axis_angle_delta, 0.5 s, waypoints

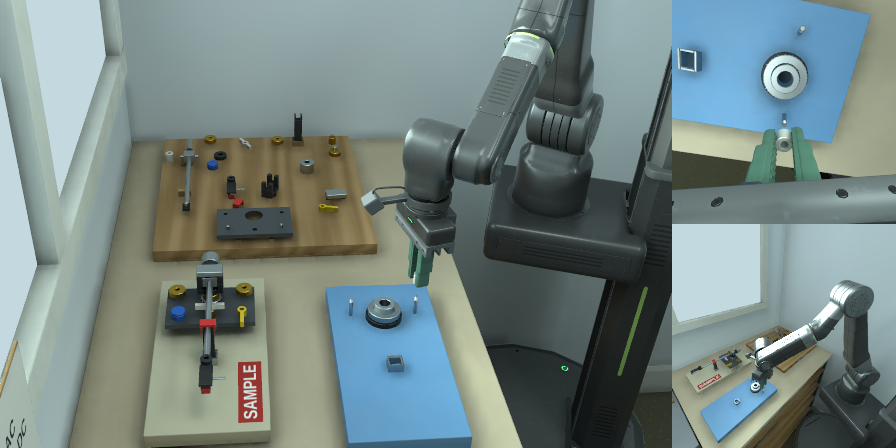R 259 457 106, 0 0 -100, 57 -82 0, 14. Base. Camera 162 1512 888, 18 -81 -55, -97 -24 4

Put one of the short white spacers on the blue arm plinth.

position: 0.0 0.0 -3.4; rotation: -0.93 0.35 0.03 0.1; gripper: 0.0
base: 0.0 0.0 0.0
